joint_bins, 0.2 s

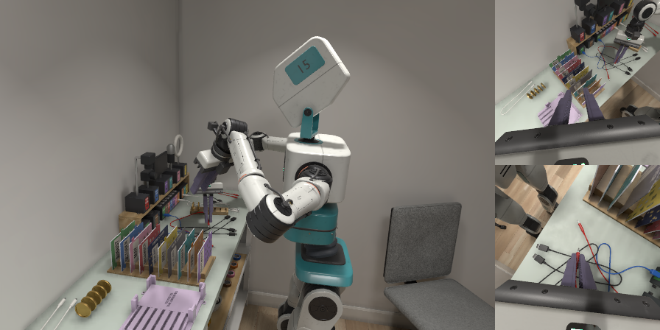R joints 83 43 -97 92 100 -71 -66, 466 -157 77, -10 27 -96, 93 37 0, 7. L joints 96 72 -59 131 101 -85 27, 408 212 370, 47 -33 -82, -57 -82 0, 30. Torso joints 396. Base. Camera 128 1218 767, 12 -95 -29, -99 -14 5

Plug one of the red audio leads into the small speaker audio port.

134 126 122 128 123 133 160 0 129 127 129 127 129 127 128 60 126 128 128 128
